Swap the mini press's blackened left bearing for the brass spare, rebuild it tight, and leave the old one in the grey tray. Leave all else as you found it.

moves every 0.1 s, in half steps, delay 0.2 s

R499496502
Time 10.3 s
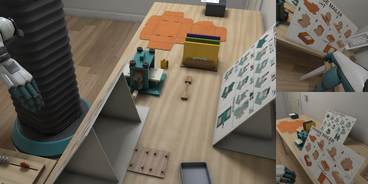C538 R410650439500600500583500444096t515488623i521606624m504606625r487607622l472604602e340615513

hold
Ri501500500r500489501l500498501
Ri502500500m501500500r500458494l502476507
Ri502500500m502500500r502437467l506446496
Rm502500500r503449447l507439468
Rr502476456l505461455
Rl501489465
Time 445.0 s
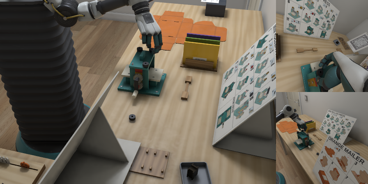C538 R514646510499600500564501423031t515524624i524569625m506570625r490540562l478539556e423625541

R499496502501390498500r500500502
R498496501502392501500r500500502l501500502
R498496501502392501500
R499496502502390501500t500504500i500496500m500496500l500500501
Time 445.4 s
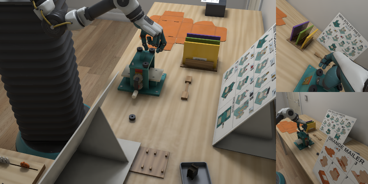C538 R514646509500600498600500494031t515524624i524569625m506570625r490540565l479539558e418625523

R498498501504390501500
R498496501504392501500t500504500i500496500m500496500
R498494501502398501500t500504500i500496500m500496500
R499494502502408501500t500504500i500496500m500496500
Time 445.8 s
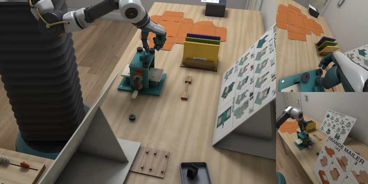C538 R514646509500600499572501569024t515527624i524566625m506566625r490540566l479539560e426615511

R499496504502438501500t500498500i500496500m500496500
R497498503i500501500m500496500
R496500501500526500500i500501500m500496500
R494498500500568500500m500496500
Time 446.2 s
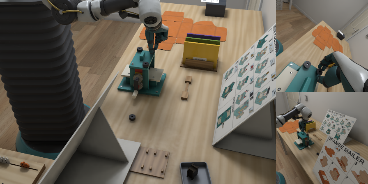C538 R514646510501600500525500597019t515528624i524563625m506562625r490540566l479539560e437605513

R494496500500592500500m500496500
R498496501500602500500t500505499i500498499m500498499
R499498502500606500500t501512497i499494498m500494496r500500497l500501498
R499500502500610500500t501518495i499491498m499490495l501500497
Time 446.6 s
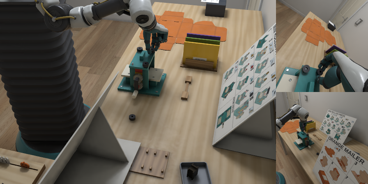C538 R514646509500600500569500572021t515527624i524564625m506561627r490540566l479539560e423617512

R499498502498612499500t502518495i499493498r500500497l501500497
R499496502498610499500m499490496r500500497l501501498
R499496502498610499500i499494498m500490496r500500497l501500498
R499498502498610501500r500500497l500500498
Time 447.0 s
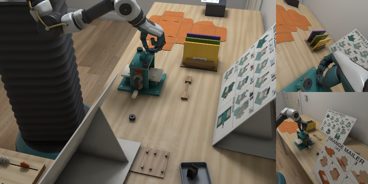C538 R514646509500600500600500499016t515530624i524560625m506560625r490540563l479539557e417626526

R499498502498612501500r500500497l500500498
R499496504498612501500
R501496504498614501500r500501497l500501498
R501496504498614501500
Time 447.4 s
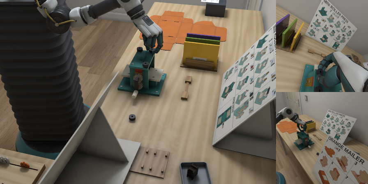C538 R514646509500600501575501434016t515530624i524560624m507560625r490540560l479540554e421626540

R501496504498610501500
R501496504498602501500r499501499l500501498
R501496502500592500500t503514496i499495498m499491496l500501499
R499492502500562500500t501505499i499498500m500496499r500501500
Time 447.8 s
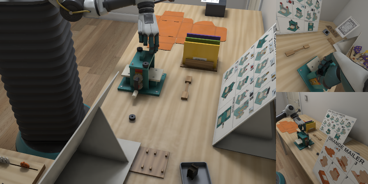C538 R514646509500600501502501400015t514530624i524560624m507561626r490541557l479541552e435615547

R499490504t501499500i500501500m500501500r501499501l500499501
R499490504500474500500t501497500i500503500m500503500
R499492504500432500500t501495500i500505500m500504499
R497496503500408500500t501494500i500507500m500507499r500499502l500500502
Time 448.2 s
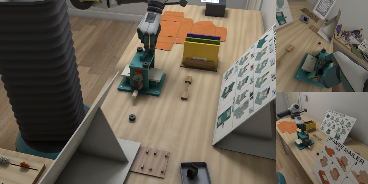C538 R514646509500600500460500408018t513529624i524561625m506563627r491541557l478541552e443606546

R497496503500398500500t501497500l500500503
R498496501500390500500i500504501m500503500r499501505l500499503
R498496501500388500500r499500504l501498503
R498496499498390499500l501498503
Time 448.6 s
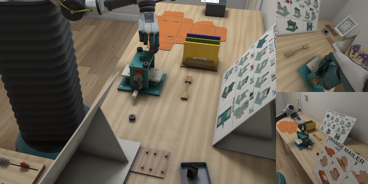C538 R514646510499600501529501404030t514524624i524568625m506570625r491540559l478540554e429621545

R499498502499388498500r500499503
R499498502501390498500r500500502l501500502
R499496502502390501500r500500502
R497496503502394501500
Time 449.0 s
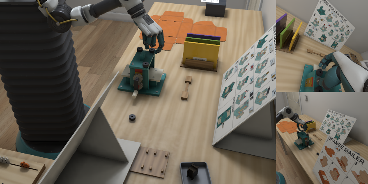C538 R514646509499600499585500448030t515524624i524569626m506569625r490540564l479538557e420626537

R499496504502392501500r500500501l500501501
R499494502502390501500t500504501i500494500m500495500
R498494499504390501500
R498496501504392501500i500494500m500495500
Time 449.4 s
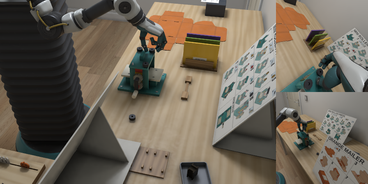C538 R514646510500600498593501537030t515524624i524569626m506569625r490540566l479539559e420621515

R498494501502398501500t500506500i500493500m500495500
R498494501502412501500t500506500i500493500m500495500
R498496501502442501500t500506500i500498499m500494500
R498500501502474501500t500505498i499495498m500498499
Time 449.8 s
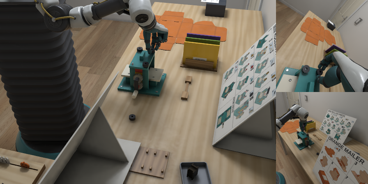C538 R514646509500600499541501591018t515529625i524562626m506562626r490540566l479539559e435607512

Rt500513496i498492497m500496498r500500498l500500498
Rt501519493i498488496m499493496r500500497
Rt501517495i498489497l501500497
Rt501518494i498488496r500500497
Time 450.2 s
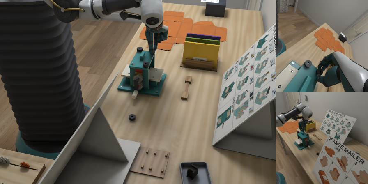C538 R514646509501600500523500597016t515530625i524561626m506561625r490540566l479539559e438604513

R497498503500506500500t501513496i498490497m500495498r500500497l501501498
R498498501498538499500t501515496m500494498l500500498
R498498501498572499500t501514496m500495498r500500497l500500498
R498498501500592500500t502516495i497489497m500495498l500500498
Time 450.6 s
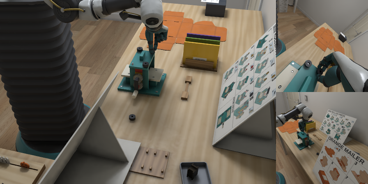C538 R514646509500600500525500597014t515531624i525561626m506560625r490540562l479540556e438604513

R499498502500604500500t503518494i497488496m500493497r500501497l500501498
R499498504500608500500t504519494l500501498
R499498504499612498500r500501498l500501498
R499498504499612498500r500501498
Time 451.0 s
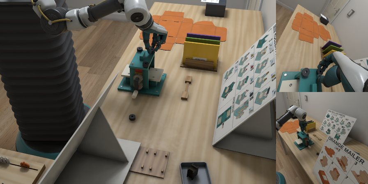C538 R514646509499600500583501556014t513531624i525560626m506560625r490540558l479540553e420621514

R499498502498610499500
R501498502500608500500
R501498502498610499500t505519494r499502499l500501499
R501498502498612501500
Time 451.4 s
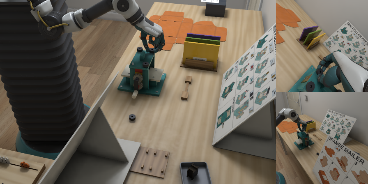C538 R514646509500600500599500488014t513531624i525560626m506560625r490541556l478541551e417626527

R501498502498614501500
R501498502498614499500
R501498502498614499500
R501496502498610501500t507519494i497489496
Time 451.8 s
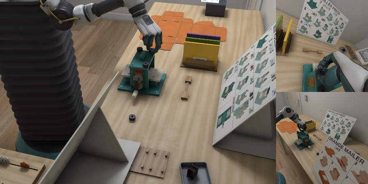C538 R513646509499600501549501413014t513531624i525560626m506560625r490543555l478542550e428621545

R501496502499602502500
R501496502500590500500t505515496i497492497m500495498
R499494502498558499500t502505499i499497499m500498499
R499490502498520499500t500499500i500501500m500501500
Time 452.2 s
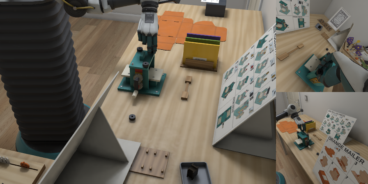C538 R514646509499600501474501404014t513531624i525560626m506560625r490543555l478542550e443606546

R499490502500470500500t500497500i501503500m500503500
R499492502500430500500t501495500i500504500m500505500
R498494501501406498500t502492500i500509500m500508500r500498504l501498504
R497496503501394498500t502496500i499507500m500507500r500499503l500499503
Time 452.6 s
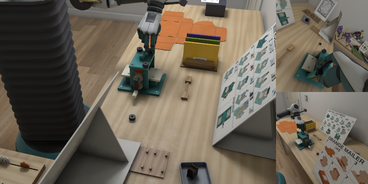C538 R514646509499600500474500404019t512529624i525562626m506563625r490543555l478542550e440610547

R498496501500390500500m500503500r500498507l501498506
R498498501500390500500r500499504l500499503
R498498501498388499500l500500502
R498498501499388498500i500499500r500500502l500500502
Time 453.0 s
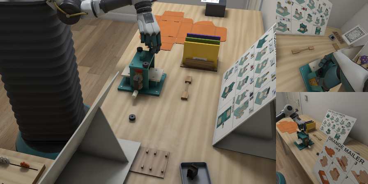C538 R514645510499600501550501413031t514524624i524570626m506570625r490541561l478540555e425623543

R499496502501390498500
R498496501502390501500r500500502
R498496501502392501500r500500502l501500501
R499496502502392501500l501500501
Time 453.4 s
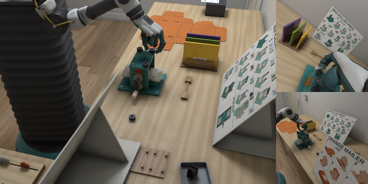C538 R514646509500600499598500478030t514524624i524569626m506569625r490541564l478540558e418626527

R499496502502390501500t501505500i500493500m500495500r500500502l501499502
R498496501502390501500
R498496501504392501500t500505500i500493499m500495500
R498494501504398501500t500502500i500493499m501495500
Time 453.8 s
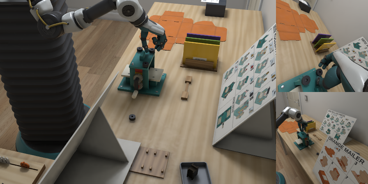C538 R514646509500600498588501548028t515525624i524568626m506568625r490540566l479539559e420621515

R498494501502412501500t500499500i500494500m501495500
R497498503502446501500i499499500m500495500
R496502501500486500500m500495500
R494502498499536502500m500495500
